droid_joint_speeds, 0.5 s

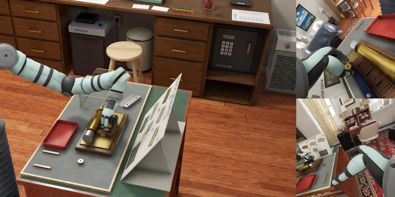R joints 14 54 2 136 -120 61 -125, 412 -135 1013, -5 91 -41, 99 1 -11, 81, tips 13 -10 103, 18 89 104, 3 90 105. L joints 42 44 13 79 125 -139 -10, 519 395 900, -1 1 -100, -29 96 1, 28, tips 12 -19 105, 18 -60 106, 4 -59 105. Torso joints 209. Base. Camera 1328 -485 1894, -46 67 -58, 80 59 4

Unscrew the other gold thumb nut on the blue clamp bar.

[0.00, 0.00, 0.00, 0.00, 0.00, 0.00, 0.00, 0.00, 0.000, 0.000, 0.000, 0.000, 0.000, 0.000, 0.000, 0.000, 0.000, 0.20, 0.23, -0.47, -0.36, 0.48, -0.10, -0.50, 0.65, 0.000, 0.000, 0.000, 0.000, 0.000, 0.000, 0.000, 0.000, 0.000, 0.001, 0.000, 0.000, 0.000]
